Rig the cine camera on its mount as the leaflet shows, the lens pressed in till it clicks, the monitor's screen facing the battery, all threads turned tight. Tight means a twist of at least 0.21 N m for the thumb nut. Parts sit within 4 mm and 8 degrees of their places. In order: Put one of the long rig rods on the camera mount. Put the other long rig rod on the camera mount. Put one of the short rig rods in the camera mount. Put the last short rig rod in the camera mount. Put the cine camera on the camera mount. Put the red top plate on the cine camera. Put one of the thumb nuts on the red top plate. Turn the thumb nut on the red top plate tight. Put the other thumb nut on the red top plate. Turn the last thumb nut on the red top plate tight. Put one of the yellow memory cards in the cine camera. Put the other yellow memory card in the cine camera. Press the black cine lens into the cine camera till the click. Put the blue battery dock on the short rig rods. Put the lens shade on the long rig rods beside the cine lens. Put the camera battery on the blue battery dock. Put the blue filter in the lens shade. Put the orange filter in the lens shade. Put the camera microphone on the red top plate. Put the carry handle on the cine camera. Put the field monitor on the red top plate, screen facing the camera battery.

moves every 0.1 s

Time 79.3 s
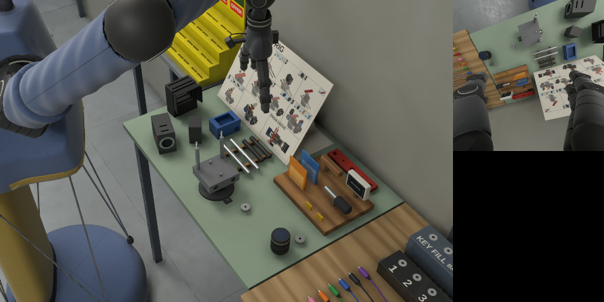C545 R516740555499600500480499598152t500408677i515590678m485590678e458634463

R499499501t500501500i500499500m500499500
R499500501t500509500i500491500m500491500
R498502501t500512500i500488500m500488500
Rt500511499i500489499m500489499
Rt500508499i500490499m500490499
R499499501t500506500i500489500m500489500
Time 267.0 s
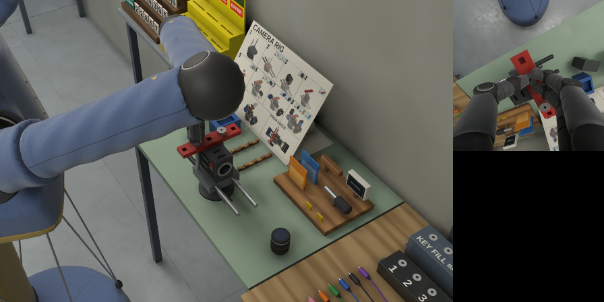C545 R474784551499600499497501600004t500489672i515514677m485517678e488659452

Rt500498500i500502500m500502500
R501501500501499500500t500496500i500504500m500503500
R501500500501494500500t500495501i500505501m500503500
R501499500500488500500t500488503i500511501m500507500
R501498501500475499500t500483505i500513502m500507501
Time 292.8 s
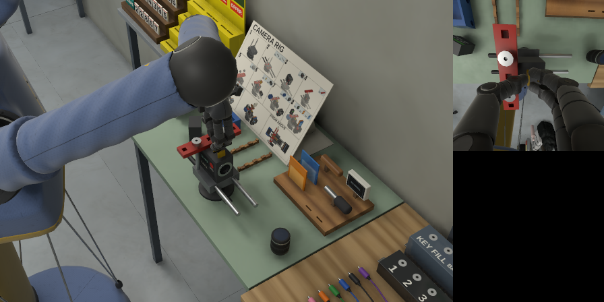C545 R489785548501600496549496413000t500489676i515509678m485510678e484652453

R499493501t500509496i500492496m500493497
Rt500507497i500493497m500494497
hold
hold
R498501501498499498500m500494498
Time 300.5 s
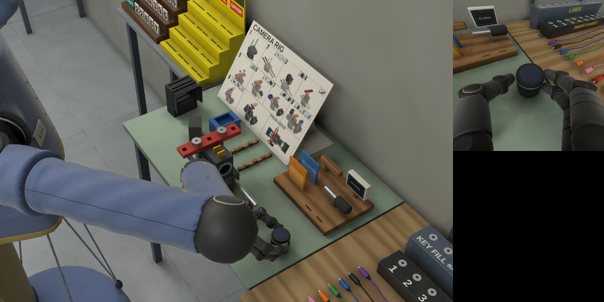C545 R529824492585553502503500400052t500462677i515536678m485537678e494707412

Rt500506500i500495500m500495500
Rt500506500i500494500m500501500
Rt500509497i500493498m500493498
Rt500520494i500485496m500484496
Rt500528489i500477493m500476493
hold
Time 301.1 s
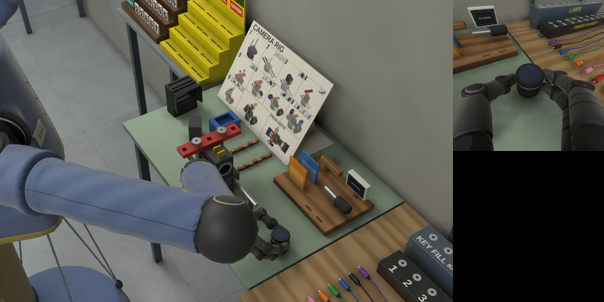C545 R529824492585553502503500400045t500467676i515534678m485534678e494707412

Rt500528490i500476493m500477494
Rm500476493
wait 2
R496488502e496497493
R496477502500500501500e492491486
R494472505505502507500
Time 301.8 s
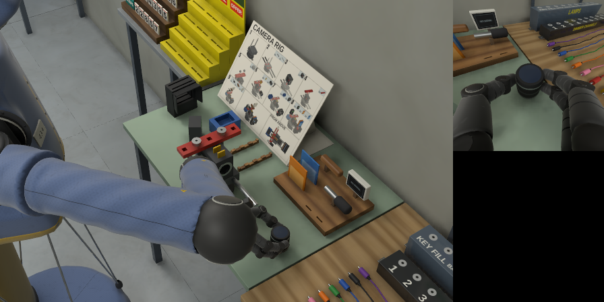C545 R529820492585553502503500400044t500467676i515534678m485534678e492705410

R492473508511504513500
R490472513516505518500e465491444
R487472519519507523500e467501448
R483473524522510528500
R479474530523512531500
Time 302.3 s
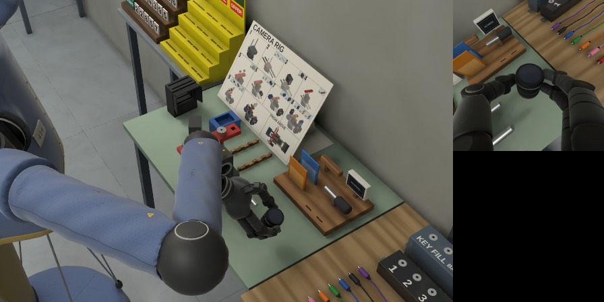C545 R523808499563577511485526405044t500467676i515534678m485534678e479699390

R476477534521513533500
R474481536520514535500
R474485536518515535500
R475490535515515535500e503507501
R477494533513516536500e506511503
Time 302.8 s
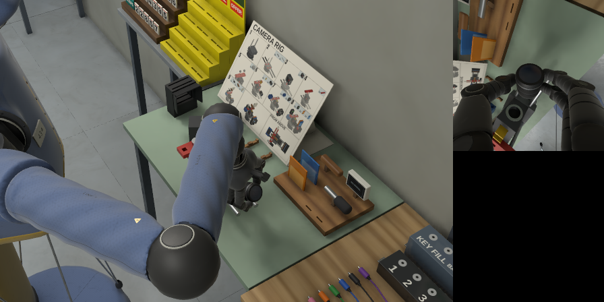C545 R510801516516594529443533425044t500467676i515534678m485534678e477697388

R481499529511516537500e508520504
R484504524510515537500e508527502
R490507516507512530500
R494509509504508522500
R496506505502504512500
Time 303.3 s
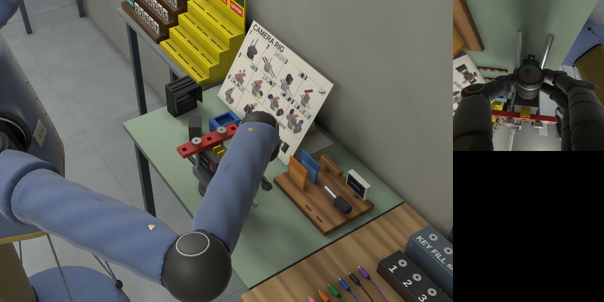C545 R502803527474586543416502445044t500467676i515534678m485534678e482707391

hold
hold
hold
hold
hold
R500500500
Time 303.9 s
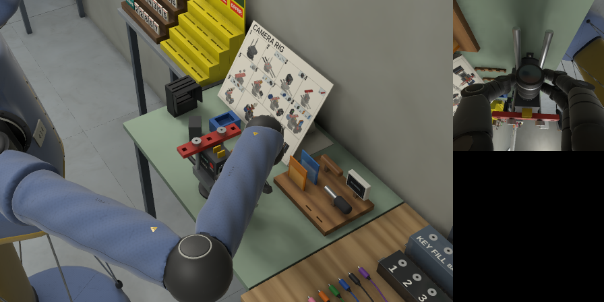C545 R502803527471585544416500446044t500467676i515534678m485534678e482708391

R501500500
hold
hold
hold
R497499503501500501500
R495499505
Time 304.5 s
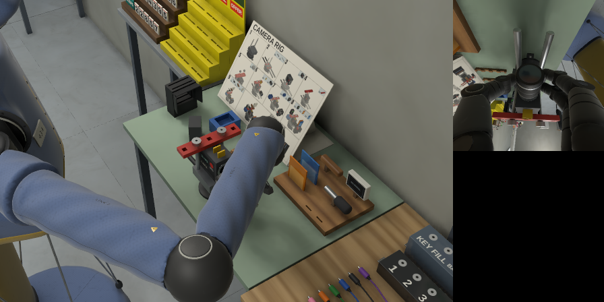C545 R502804528471585545416500446044t500467676i515534678m485534678e482709391

R494499506501500501500
R494498507
R495498507
R496498506
R496498506
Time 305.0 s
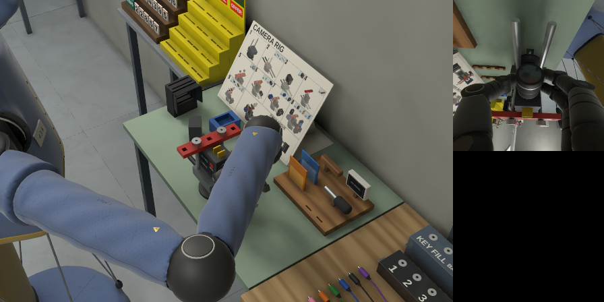C545 R500804530470584545416499446044t500467676i515534678m485534678e483710392

R495498506
R495498506
hold
hold
R496499505
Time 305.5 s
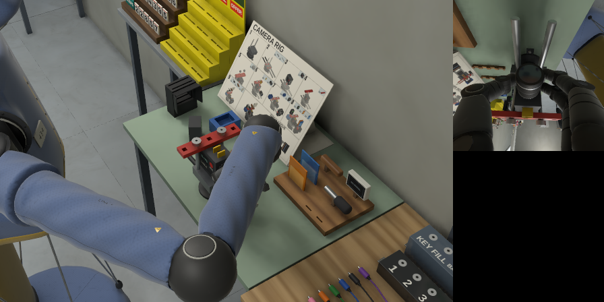C545 R500804531471584545416499446044t500467676i515534678m485534678e483709393

hold
R498499503
R499499501
R500499499
R501499498
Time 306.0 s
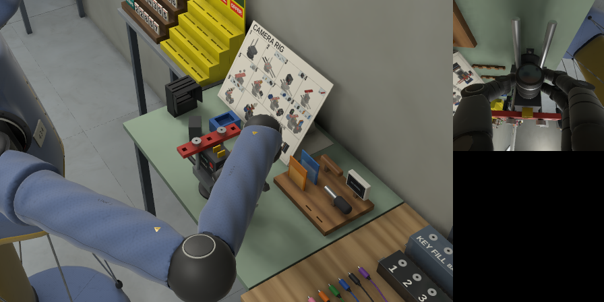C545 R500804530470584545416499446044t500467676i515534678m485534678e483710393

hold
hold
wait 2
R499499500t500517495i500486497m500486497
R499499501t500503500i500497500m500497500
Rt500499500i500501500m500501500
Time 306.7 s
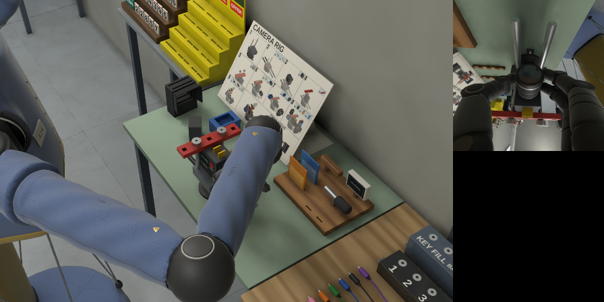C545 R500804530470584545416499446046t500466677i515535678m485535678e483710392

R499497500t500498500i500502500m500502500
R501488496t500497500i500503500m500503500
R504477492t500494500i500506500m500506500e493488493
R506470490t500491500i500508500m500507500e491483490
R505470491m500505500
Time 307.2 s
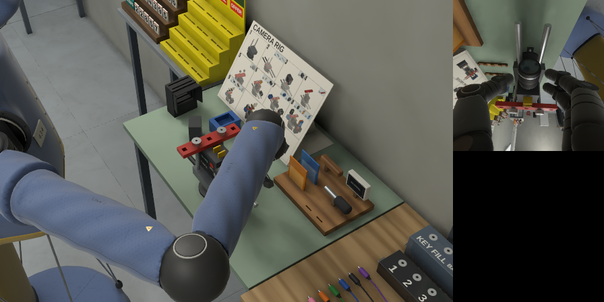C545 R502795527471584546416500446062t500458677i515542678m485542678e481705390

R502480495i500503500
R500492499
hold
hold
R498488504497506502500t500496500i500504500m500504500
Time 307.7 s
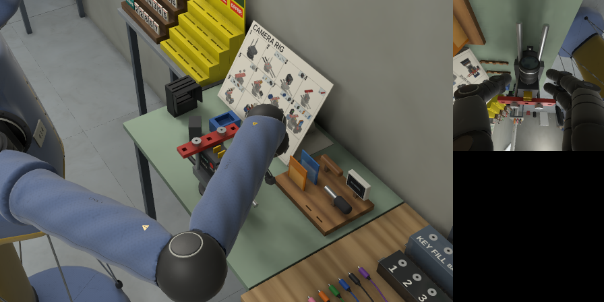C545 R503792526470584545415499447066t500455677i515544678m485543678e480703389

R497478509494513505500t500488500i500512500m500513500
R496474517489522510500t500482500i500518500m500519500
R496476524485530513500t500485500
R496479532484535514500e517487533
R495481537484536514500e518485537
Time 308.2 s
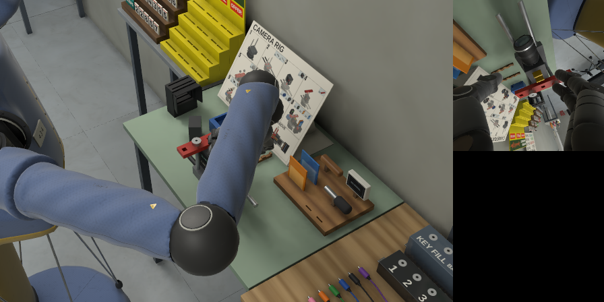C545 R502780537474588539404473495103t500436677i515561679m485562678e485697399

R493483542484537514500
R493487546484537513500
R493491550485537511500
R493493552485537511500e520493557
R492496555485539510500e519494561
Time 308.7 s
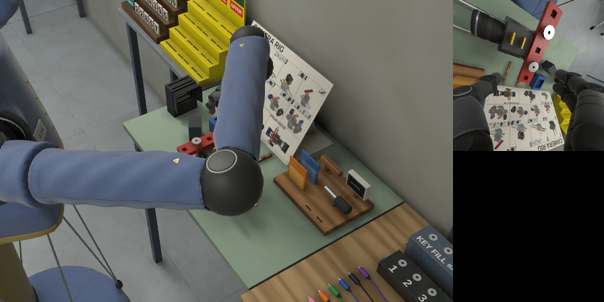C545 R499775561476592530432462562103t500436677i515562678m485562678e496692426

R492500557486539509500e517498564
R491505557486539508500e513495565
R492508555487539508500e506486565
R492512554487540507500e505493565
R493516551488539506500e501492563
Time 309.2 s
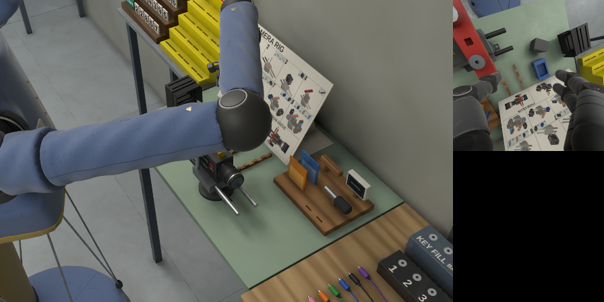C545 R496780590480596521496478597104t500436677i515562678m485562678e501687461

R493522549488540505500e500499563
R494525545488540504500e499506560
R494532540488540504500e497508556
R495536536489541503500e497513552
R496541528490540501500e500526544
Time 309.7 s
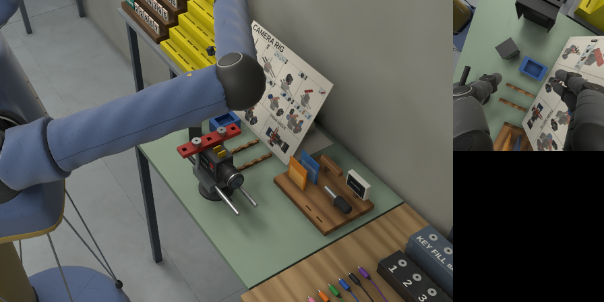C545 R494796611484598511563501578104t500436677i515562678m485562678e500688492

R497546521491537501500e502535536
R498543513494524500500
R499534507497511500500
R498519503
R499507500
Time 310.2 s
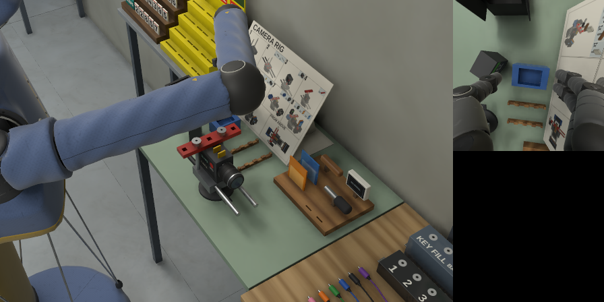C545 R493813616485599507583508555104t500436677i515562678m485562678e501702504

hold
hold
R500508500
R501517500501500500500
R501523500
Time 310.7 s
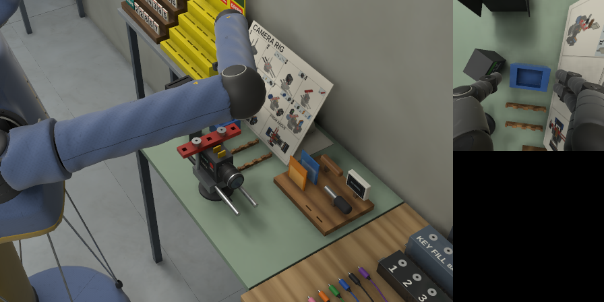C545 R494818615486599508583508556104t500436677i515562678m485562678e501705504

R501522500
R500518501
R499513501e501508501
R499506500500500499500
R499501500
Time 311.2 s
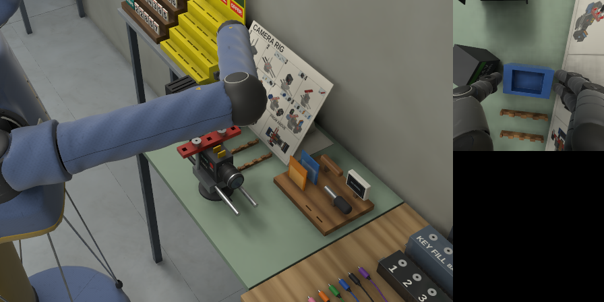C545 R494826615486599508583507556104t500436677i515562678m485562678e502710504

hold
hold
Rt500507500i500496500m500495500
hold
Ri500496500
Ri500496500m500495500
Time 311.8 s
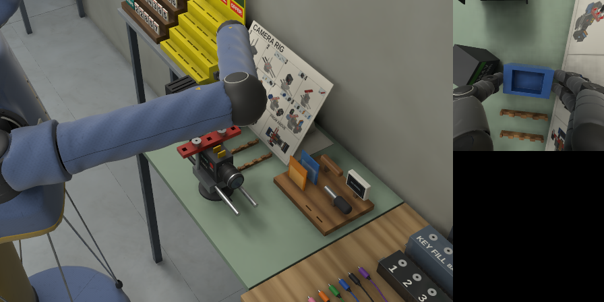C545 R494826615486599508583507556093t500442677i515558678m485558678e502710504

Rt500497500i500496500m500495500
Rt500496500i500496500m500495500
Rt500496500i500496500m500495500
Ri500496500m500495500
Ri500496500m500495500
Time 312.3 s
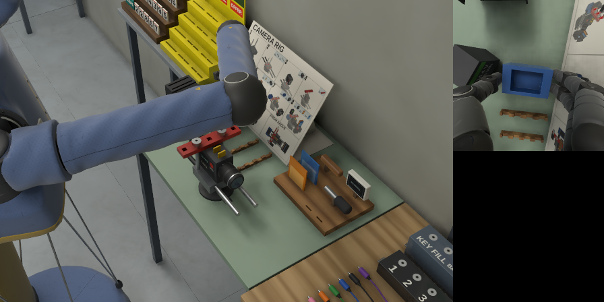C545 R494825615486599508583507556091t500438677i515553678m485551678e502710504

Ri500495500m500495500
Ri500495500m500495500
Ri500495500m500495500
Rt500508500i500497500m500497500
Rt500521499i500490498m500489498
